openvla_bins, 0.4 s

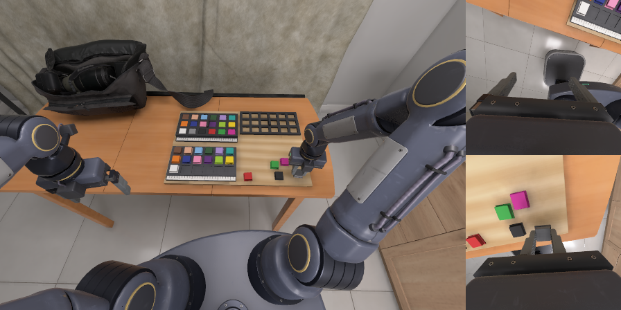R 247 62 744, 0 56 83, 99 12 -8, 29. L -327 96 494, 0 56 83, 99 -14 10, 110. Base. Camera 717, 0 -55 -83

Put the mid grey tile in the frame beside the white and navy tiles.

56 122 129 125 128 120 0 128 128 128 128 128 128 255 128 128 128
